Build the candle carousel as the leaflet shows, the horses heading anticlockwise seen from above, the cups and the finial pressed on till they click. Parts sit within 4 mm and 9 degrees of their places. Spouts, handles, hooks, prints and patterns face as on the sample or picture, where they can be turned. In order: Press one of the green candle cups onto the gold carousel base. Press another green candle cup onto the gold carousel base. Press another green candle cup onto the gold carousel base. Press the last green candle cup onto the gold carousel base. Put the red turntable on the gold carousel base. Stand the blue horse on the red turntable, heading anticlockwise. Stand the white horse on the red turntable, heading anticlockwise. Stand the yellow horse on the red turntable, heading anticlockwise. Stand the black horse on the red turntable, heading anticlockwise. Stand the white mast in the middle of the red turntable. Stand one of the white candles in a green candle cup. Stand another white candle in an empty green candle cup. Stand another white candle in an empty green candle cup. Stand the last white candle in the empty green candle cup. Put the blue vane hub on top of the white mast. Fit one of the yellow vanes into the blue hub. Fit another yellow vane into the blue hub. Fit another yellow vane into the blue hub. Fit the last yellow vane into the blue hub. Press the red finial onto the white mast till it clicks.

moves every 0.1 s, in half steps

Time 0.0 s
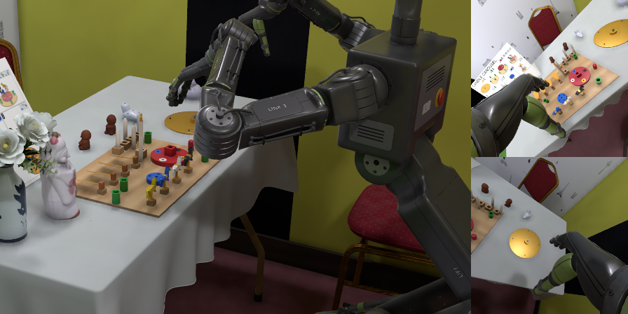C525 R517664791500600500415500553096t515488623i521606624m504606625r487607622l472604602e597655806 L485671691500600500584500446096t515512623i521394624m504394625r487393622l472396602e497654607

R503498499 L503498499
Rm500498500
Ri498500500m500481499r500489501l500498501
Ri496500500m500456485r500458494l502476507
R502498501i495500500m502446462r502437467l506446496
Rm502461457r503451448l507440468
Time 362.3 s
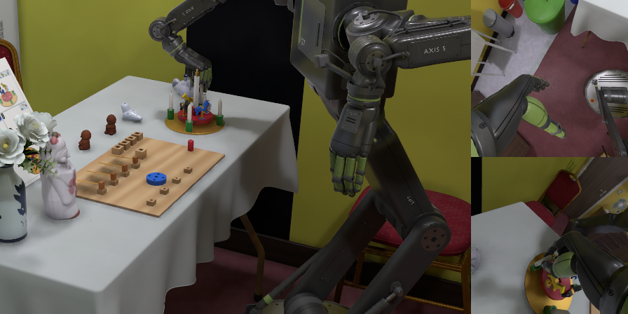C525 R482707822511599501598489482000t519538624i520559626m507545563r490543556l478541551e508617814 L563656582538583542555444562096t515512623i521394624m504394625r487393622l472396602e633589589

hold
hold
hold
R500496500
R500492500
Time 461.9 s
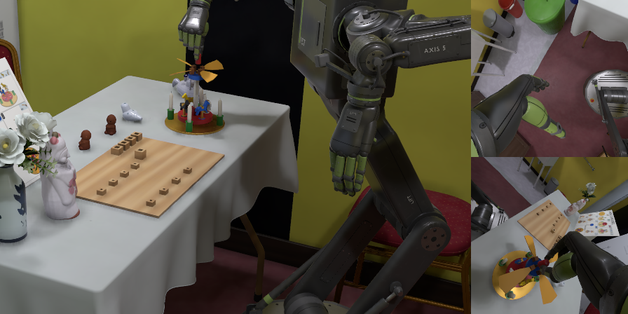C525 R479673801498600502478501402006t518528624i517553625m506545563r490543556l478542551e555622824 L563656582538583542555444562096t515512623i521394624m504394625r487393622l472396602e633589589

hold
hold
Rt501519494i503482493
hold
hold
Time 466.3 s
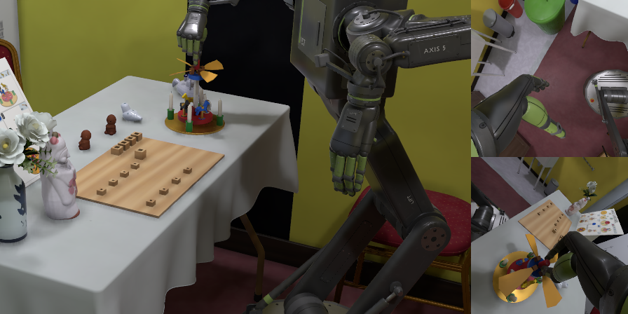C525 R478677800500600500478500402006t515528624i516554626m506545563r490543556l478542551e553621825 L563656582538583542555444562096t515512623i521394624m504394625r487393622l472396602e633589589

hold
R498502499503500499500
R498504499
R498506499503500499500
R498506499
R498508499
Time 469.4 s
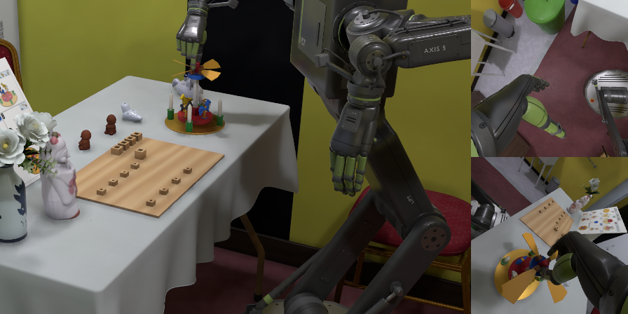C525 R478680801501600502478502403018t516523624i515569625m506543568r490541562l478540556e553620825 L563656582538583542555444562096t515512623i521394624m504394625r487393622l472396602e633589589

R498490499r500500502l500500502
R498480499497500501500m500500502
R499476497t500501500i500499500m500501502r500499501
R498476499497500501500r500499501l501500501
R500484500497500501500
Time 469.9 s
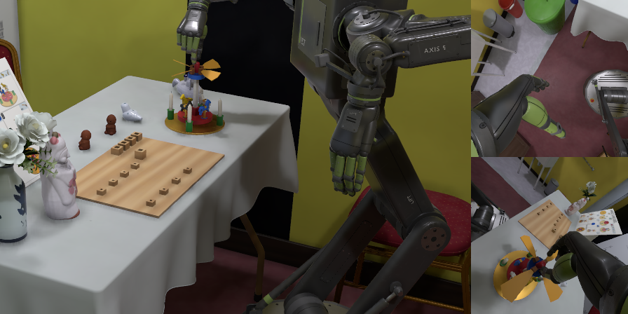C525 R478675801500600500478500402014t515526624i515568625m506543573r490540565l478540559e553620825 L563656582538583542555444562096t515512623i521394624m504394625r487393622l472396602e633589589

R498492499m500501501
Rl500499501
hold
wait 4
R497498497
hold
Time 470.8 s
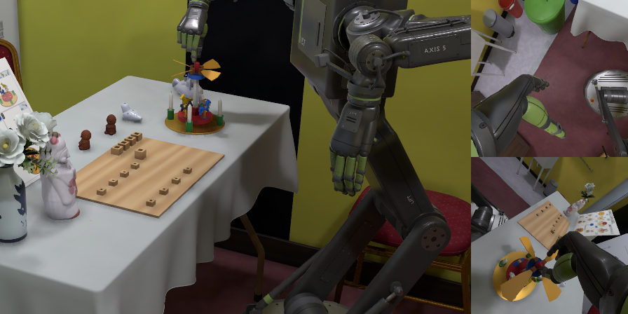C525 R478674801500600499478499403015t515526624i515568625m506544574r490540566l478539560e554620825 L563656582538583541555444562096t515512623i521394624m504394625r487393622l472396602e633589589

hold
hold
R499500502t500504500i500495500
R501500504
R502500505t500504500i501495500
R501498504t500504500i501495500
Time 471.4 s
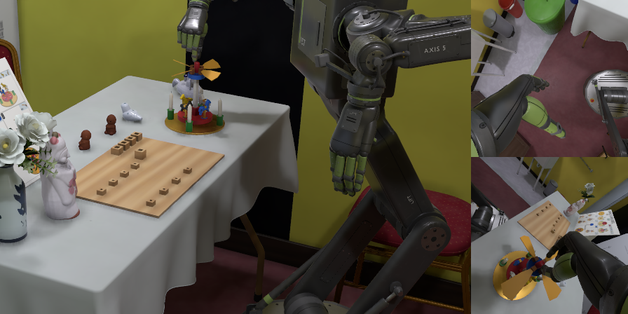C525 R479674802500600499478499403008t515530624i515563625m506544574r490540566l478539560e554620825 L563656582538583542555444562096t515512623i521394624m504394625r487393622l472396602e633589589

Ri501495500
Rt500504500i500495500
Rt500504500i500495500
Rt499504500i500495500
Rt500504500i501495500
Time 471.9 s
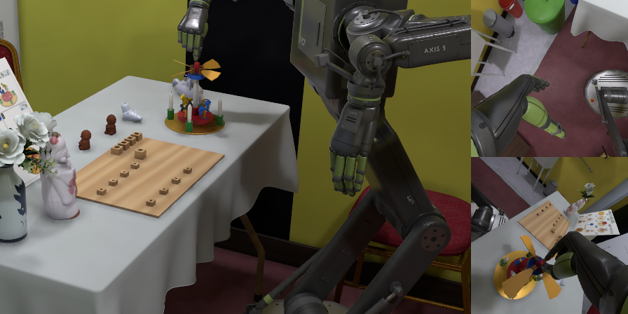C525 R479674803500600499478499403000t515536624i516555626m506544574r490540566l478539560e554620825 L563656582538583542555444562096t515512623i521394624m504394625r487393622l472396602e633589589

Rt500504500i501495500
R499502497t500504500
R499506497t500504500
R498508499t500502499i500497499
R498508499t501506498i501492498m500500499r500500499l500500499
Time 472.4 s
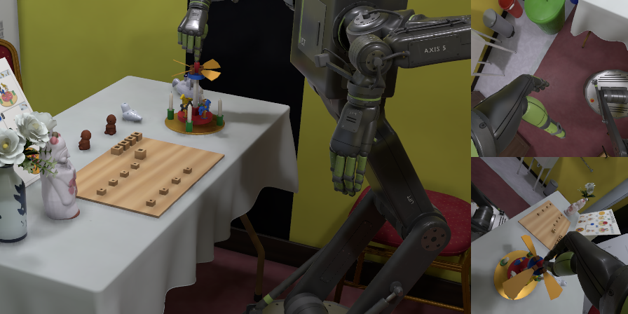C525 R479675802500600499478499403000t515540625i517552626m506544574r490540566l478539560e554620825 L563656582538583542555444562096t515512623i521394624m504394625r487393622l472396602e633589589

R498510499t501505498i501494498m500500497r500500497l501500497
R497510501t500505499m500500497
R499512502t501508498i501494498m500500497r500501498
R499516502t501510498i501494498m500500498r500501498l500501498
R501520503t500508498i500496499l500501499
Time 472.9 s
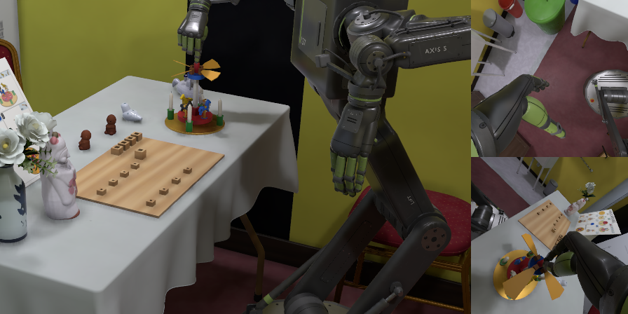C525 R479677802499600499478499403000t515539625i517550625m506544570r490540562l479539557e554620825 L563656582537583542555444562096t515512623i521394624m504394625r487393622l472396602e633589589

R501522503
R501524503t502516494i503484493e503508499
R502528505t502509497i502490496m500500498r500501499l500500499
R502534505
R502538507
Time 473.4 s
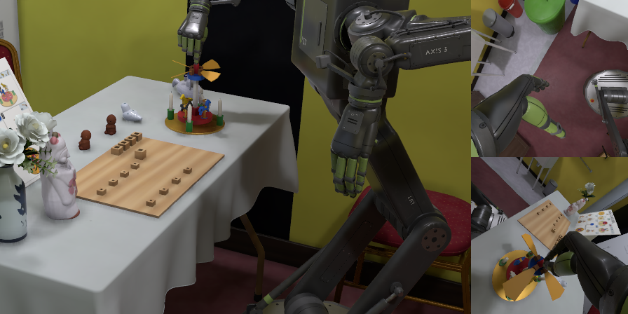C525 R478677802498600499478498403000t515540625i517551625m506544568r490541561l479540555e553620824 L564657581537583542555444562096t515512623i521394624m504394625r487393622l472396602e633588589

R496502505500500500500
hold
Ri501492497
Ri501491497
hold
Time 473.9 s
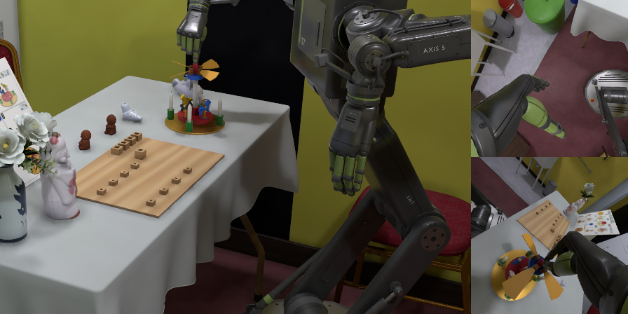C525 R478677802498600498478498403000t515540624i517550625m506544568r490541561l479540555e554620825 L563656582538583541555444562096t515512623i521394624m504394625r487393622l472396602e633589589

hold
Rt501508498i501494498
Rm500500501
R497504501501494498500t501505498i500497499m500500502r500500501l500500501
R499504502501488498500t501495500i499510502m500500504r500500502l500500502
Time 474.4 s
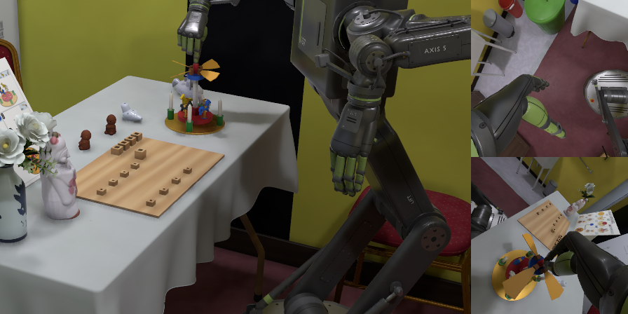C525 R478677802498600499479498402000t514540625i517550625m506544569r490541561l478540555e553620825 L563656582538583542555444562096t515512623i521394624m504394625r487393622l472396602e633589589

R501504503501482498500t501485500i499517501m500500505l500500503
R503504503501478498500t501484500i498519501m500500504r500500502l500500502
R503504503503478497500t500489500i498519499r500500502l500500502
R501504503503482497500i499514498
R501506503501488498500i499510498r500500502
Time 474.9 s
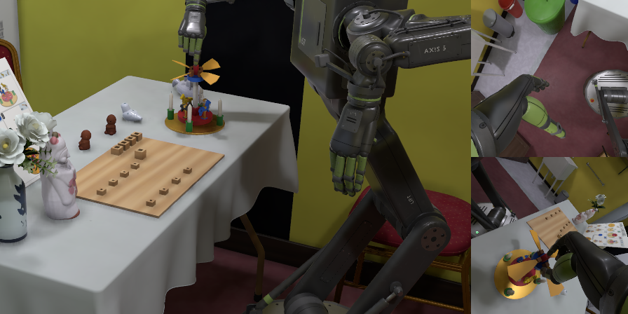C525 R479677803500600500496500400019t515524625i515572625m506544574r490541564l478540559e549618825 L563656582538583542555444562096t515512623i521394624m504394625r487393622l472396602e633589589

R500512500i500505498r500499501l501499501
R500516500r500499501
R500518500i500498501
R498514499i500495502
R499508497i500494502
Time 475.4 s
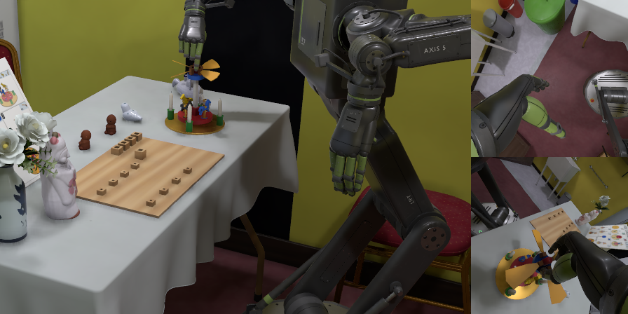C525 R479681803500600499499499400021t515524625i515574625m506544574r490540566l479539560e547618825 L563656582538583541555444562096t515512623i521394624m504394625r487393622l472396602e633589589

R499504497
hold
hold
hold
hold
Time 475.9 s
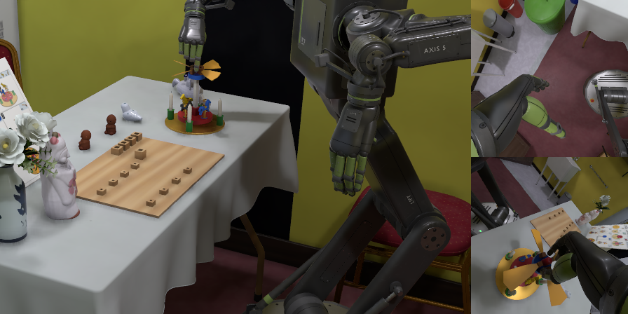C525 R479682803500600499499499400019t515524625i515570626m506544574r490540566l479539560e547618825 L563656582538583542555444562096t515512623i521394624m504394625r487393622l472396602e633589589

R498498499
Rt500502500i500498500
R496496499500498500500t500505500i500494500
R496492499t500505500i500494500
R496492499501498503500t500506500i500493500
Rt500505500i501493500e504508499
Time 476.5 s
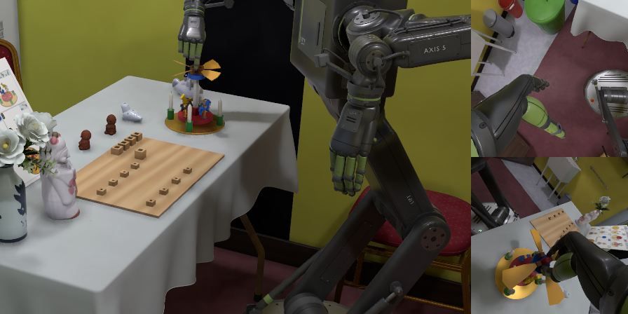C525 R479681803500600500500500400010t515529625i515564626m506544574r490540566l479539560e547618825 L563656582538583542555444562096t515512623i521394624m504394625r487393622l472396602e633589589

R498498499500500500500t500505500i501493500
Rt500505500i501493500
R498500499500502500500t500504499i500495499
R499500497500506500500t501509497i502491496m500500498r500500498l500501498
R498500499500512500500t501515495i502486494m500500497r500500497l501500497
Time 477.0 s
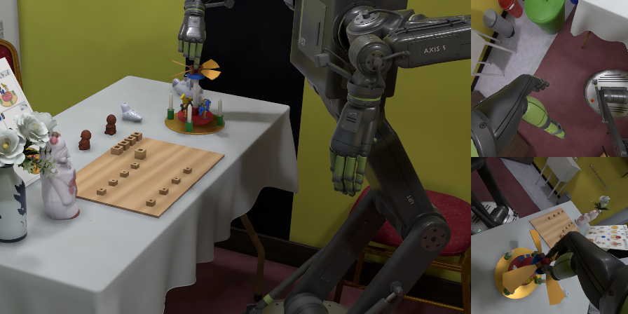C525 R479681803499600500498500400005t515532625i516559626m506544573r490540565l479539559e548619825 L563656582538583542555444562096t515512623i521394624m504394625r487393622l472396602e633589589

R498500499500518500500t501516494i502486494m500500497l501500497
R498500499500520500500i502485495m500500497r500500497l501500497
R499498497500520500500t502515495m500500497r500500497
R499498497500518500500m500500497r500500497l500500498
R498498499500514500500m500500497r500500497l500500498
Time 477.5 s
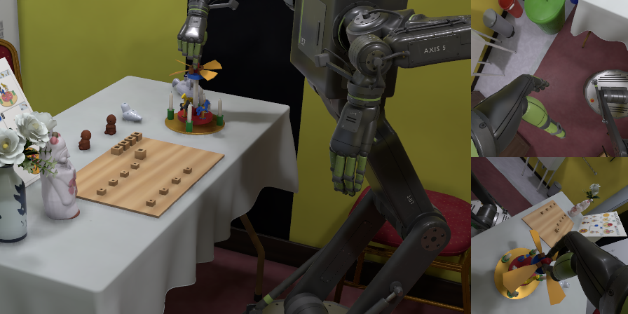C525 R479681803499600499481499402004t515533624i516559626m507544568r491540560l479539555e552619825 L563656582538583541555444562096t515512623i521394624m504394625r487393622l472396602e633589589

hold
Rm500500497r499501497l500501498
hold
Rm500500497
Rt501514496r500501499l500501499
Rt501507498i501493498m500500499
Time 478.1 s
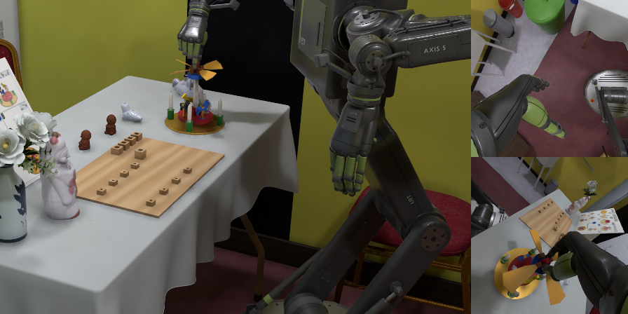C525 R479681803499600499478499402004t515533624i516559626m507544564r490541557l478540552e553619825 L563656582538583541555444562096t515512623i521394624m504394625r487393622l472396602e633589589

Rt500499500i500501500m500500502r500500501l500500501
Rt500498500i500503500m500500502r500499501l500499501
Rt500496500i499504500m500500501
Rt500489500i499513500m500500502r500500502l500500502
Rt500483500i499519499m500501504r500499504l500500503
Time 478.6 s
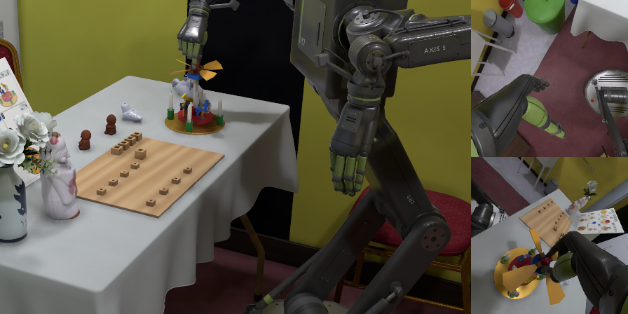C525 R478681803499600499478499402013t515527624i515565626m507544566r490541558l478540553e553619825 L563656582538583541555444562096t515512623i521394624m504394625r487393622l472396602e633589589

Rt500487500i500515499l501500503
Ri500507500m499500505r500498503l500500503
Rm499499505r500500502l500500502
Rr500500502l500500502
Rm500499502r500500502
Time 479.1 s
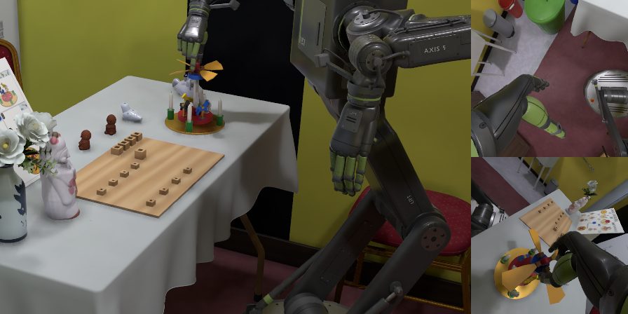C525 R479681803499600499478499402033t515514624i515580626m506544573r490539563l478540558e553619825 L563656582538583541555444562096t515512623i521394624m504394625r487393622l472396602e633589589

R499498497t500501500r500500502
R499494497l501500501
R500490500r500501502l501499502
R500482500r500501501l500499501
R499472497l500499501e503508499
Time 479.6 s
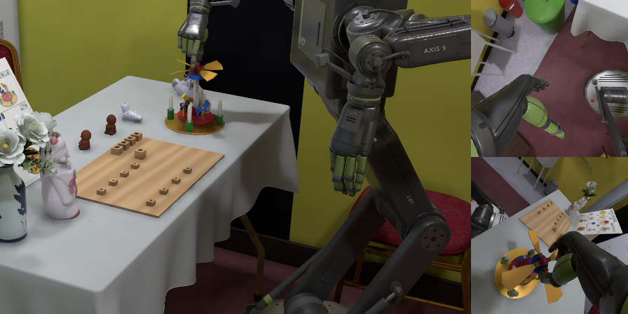C525 R479678803499600499478499402032t515514624i515580626m506543574r490540566l478539560e554619825 L563656582538583541555444562096t515512623i521394624m504394625r487393622l472396602e633589589

R501456496
R506444494
R515436493
R523432489
R528436486e522504497
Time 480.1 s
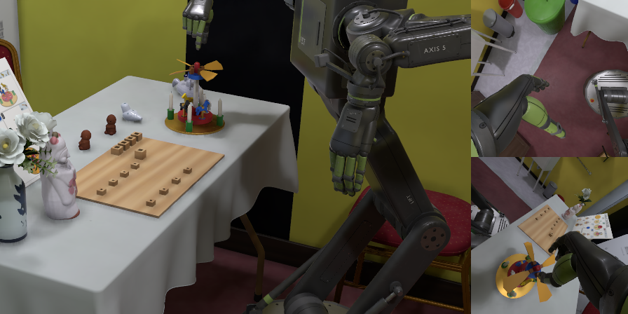C525 R482664802499600500478499402032t515514624i515580626m506543574r490540566l479539560e558620824 L563656582538583542555444562096t515512623i521394624m504394625r487393622l472396602e633588589

R530444487e520508496
R523456489e516508497
R515468493
R508482494
hold
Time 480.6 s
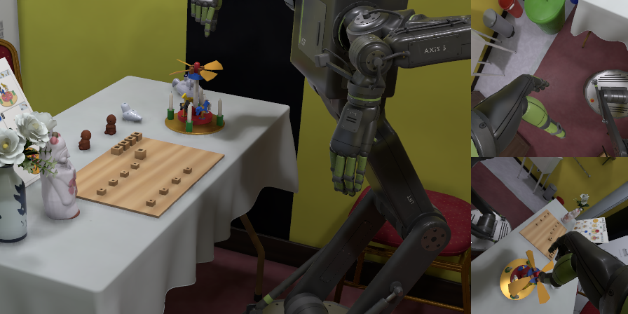C525 R488653800499600500478500402032t515514624i515580626m506543574r490540566l479539560e562621824 L563656582538583542555444562096t515512623i521394624m504394625r487393622l472396602e633589589

hold
hold
hold
hold
hold
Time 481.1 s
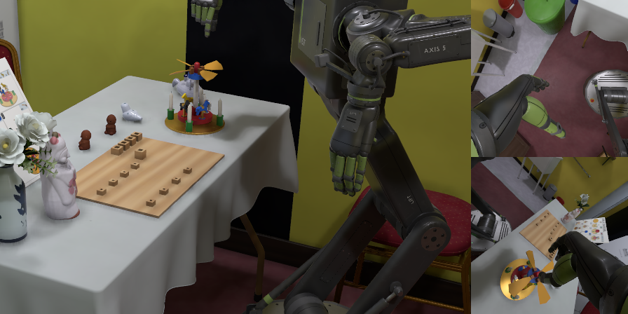C525 R488653800499600500478499402032t515514624i515580626m506543574r490540566l479539560e562621824 L563656582538583542555444562096t515512623i521394624m504394625r487393622l472396602e633589589

hold
hold
hold
hold
hold
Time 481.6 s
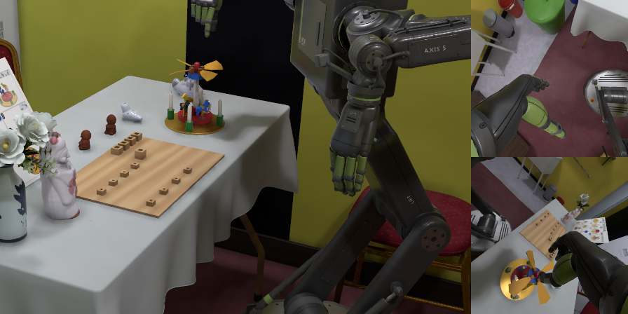C525 R488653800499600500478499402032t515514624i515580626m506543574r490540566l479539560e562621824 L563656582538583542555444562096t515512623i521394624m504394625r487393622l472396602e633589589

done
